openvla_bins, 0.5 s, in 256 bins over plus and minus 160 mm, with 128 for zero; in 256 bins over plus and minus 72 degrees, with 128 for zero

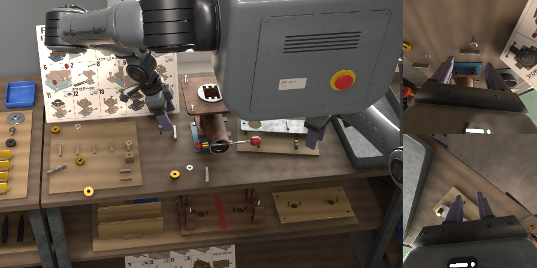R 323 17 1679, -4 72 69, -59 54 -60, 34. L -98 -51 1776, 33 65 68, 2 -73 68, 73. Base. Camera 2075, 4 -72 -69

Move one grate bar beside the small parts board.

128 128 128 128 128 128 93 131 136 137 124 122 125 197 128 128 128
